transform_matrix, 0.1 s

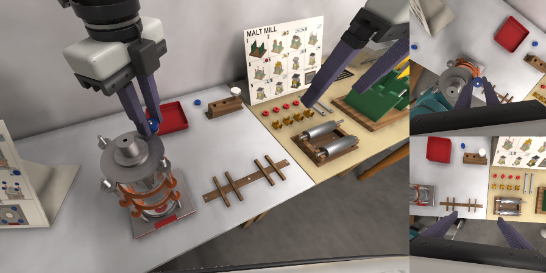R 404 -280 318, 13 4 -99, 26 -96 0, 120. L 391 87 273, 0 0 -100, 87 -49 0, 28. Base. Head -4 51. Camera 146 -5 523, 63 -4 -78, -7 -100 0
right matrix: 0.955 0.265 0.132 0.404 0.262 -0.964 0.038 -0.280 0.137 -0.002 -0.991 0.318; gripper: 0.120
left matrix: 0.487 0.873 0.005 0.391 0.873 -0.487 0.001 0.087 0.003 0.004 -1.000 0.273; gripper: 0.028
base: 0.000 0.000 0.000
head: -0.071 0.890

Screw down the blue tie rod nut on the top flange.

right matrix: 0.955 0.264 0.132 0.403 0.262 -0.964 0.038 -0.280 0.138 -0.002 -0.990 0.318
left matrix: 0.850 0.527 -0.004 0.389 0.527 -0.850 0.001 0.087 -0.003 -0.003 -1.000 0.273; gripper: 0.015
